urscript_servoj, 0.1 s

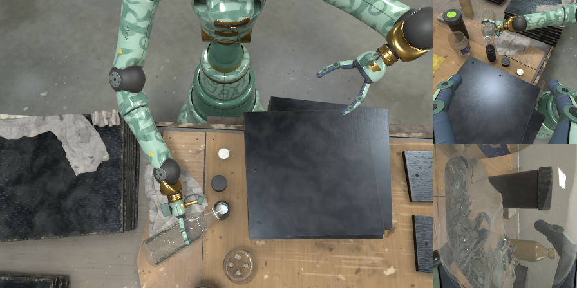R joints 47 20 -58 59 -13 -12 68, 598 -71 106, 89 34 -30, 31 4 95, 51, tips 0 -31 96, 0 31 96. L joints 35 63 9 124 -72 89 -105, 330 209 398, 38 -68 -63, -88 -47 -3, 76, tips 0 44 97, 0 -43 97. Torso joints 448. Camera 625 4 978, -30 -2 -95, -5 100 0
servoj([0.8260, 0.3521, -1.0205, 1.0361, -0.2206, -0.2023, 1.1787]) # right
rq_move(99) # right
set_thumb([0.000, -0.031, 0.096]) # right
set_index([0.000, 0.031, 0.096]) # right
servoj([0.6124, 1.1025, 0.1587, 2.1572, -1.2505, 1.5593, -1.8355]) # left
rq_move(22) # left
set_thumb([0.000, 0.044, 0.097]) # left
set_index([0.000, -0.043, 0.097]) # left
set_torso([0.448])

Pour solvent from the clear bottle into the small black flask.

servoj([0.8695, 0.3839, -1.0996, 1.0539, -0.0778, -0.1993, 1.2234]) # right
rq_move(143) # right
set_thumb([0.000, -0.013, 0.094]) # right
set_index([0.000, 0.010, 0.094]) # right
rq_move(51) # left
set_thumb([0.000, 0.043, 0.096]) # left
set_index([0.000, -0.041, 0.096]) # left
